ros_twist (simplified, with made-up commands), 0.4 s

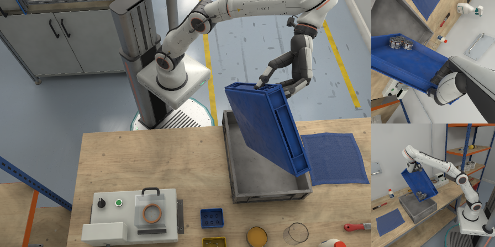R 608 -110 498, -34 -86 -37, 82 -7 -57, 0, tips 22 51 175, 29 69 178, 6 71 176, -18 71 173, -37 75 155. Camera 811 -653 1246, -35 35 -87, 74 67 -3

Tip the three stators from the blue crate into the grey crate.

twist: {linear: {x: 0.069, y: -0.058, z: -0.142}, angular: {x: 0.01, y: 0.01, z: -0.13}}
gripper: {position: 0.000}
thumb: {thumb_x: 0.010, thumb_y: 0.003, thumb_z: -0.002}
index: {index_x: 0.001, index_y: 0.010, index_z: 0.004}
middle: {middle_x: 0.000, middle_y: 0.000, middle_z: 0.000}
ring: {ring_x: 0.000, ring_y: 0.000, ring_z: 0.000}
little: {little_x: 0.000, little_y: 0.000, little_z: 0.000}
